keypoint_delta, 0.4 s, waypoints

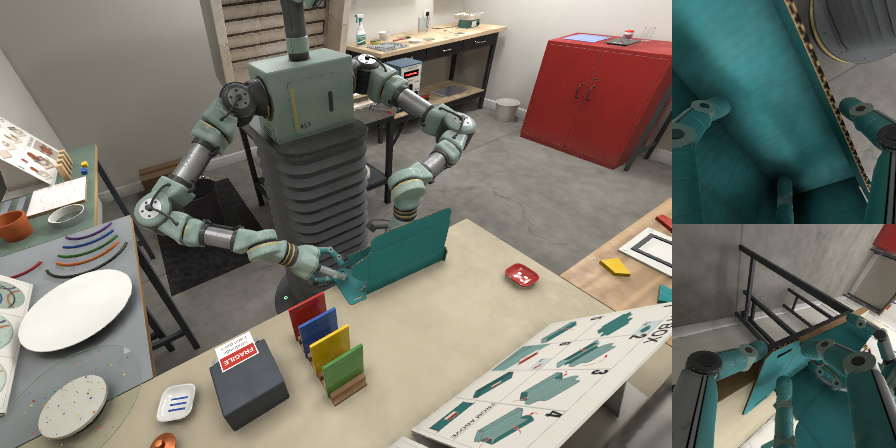R -40 677 621, 75 64 16, 62 -77 13, 40, tips 0 -28 147, 24 14 147, -24 14 147. L 147 673 666, 1 100 -3, -46 4 89, 119, tips 0 68 147, 58 -33 147, -60 -33 147. Base. Camera 1549, -4 63 78, 100 7 0

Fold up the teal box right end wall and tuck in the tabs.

R510467488497500522503492506t500499500i500500500m500500500 L502515497496495514499505505t500500500i504495500m505494501 B500500500
